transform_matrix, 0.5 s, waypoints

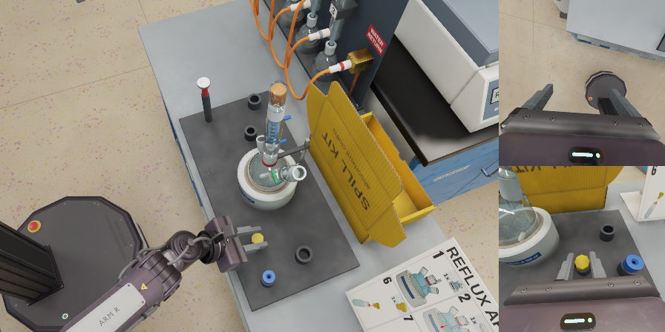R 546 -411 59, 81 -12 -57, -14 -99 0, 28. L 436 341 273, 0 0 -100, 0 -100 0, 110. Camera 390 -617 938, 24 39 -89, 87 -50 1
right matrix: 0.569 -0.141 0.810 0.546 -0.080 -0.990 -0.117 -0.411 0.818 0.002 -0.575 0.059; gripper: 0.028
left matrix: 1.000 0.000 -0.002 0.436 0.000 -1.000 0.000 0.341 -0.002 0.000 -1.000 0.273; gripper: 0.110

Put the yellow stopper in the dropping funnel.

right matrix: 0.569 -0.145 0.810 0.547 -0.089 -0.989 -0.114 -0.415 0.818 -0.008 -0.576 0.116; gripper: 0.000
left matrix: 1.000 0.000 -0.002 0.436 0.000 -1.000 -0.001 0.341 -0.002 0.001 -1.000 0.273
